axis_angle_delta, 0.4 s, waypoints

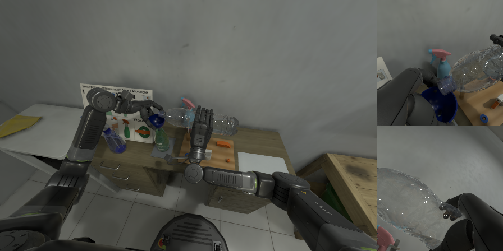R 498 19 232, 98 -1 -18, 17 -11 98, 81, tips 14 -3 125, 21 100 126, 4 86 126, -13 90 122, -28 105 101. L 479 195 216, -11 -50 -86, -97 25 -2, 63, tips 14 -8 124, 24 -84 126, 6 -87 125, -10 -43 56, -22 -42 51. Base. Head 7 44. Camera 103 11 611, 68 9 -73, 12 -99 -1

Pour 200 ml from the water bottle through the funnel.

right position: 0.0 -0.1 1.0; rotation: -1.00 0.02 0.00 5.2; gripper: 6.5; thumb: 0.1 2.7 0.2; index: -0.1 -1.5 0.2; middle: 0.0 -1.1 -0.2; ring: 0.0 -0.3 0.0; little: 0.0 0.0 0.0
left position: 0.0 0.0 0.0; gripper: 4.8; thumb: 0.0 -1.2 -0.1; index: -0.1 0.6 0.0; middle: 0.0 0.6 -0.1; ring: 0.0 0.0 0.0; little: 0.0 0.0 0.0
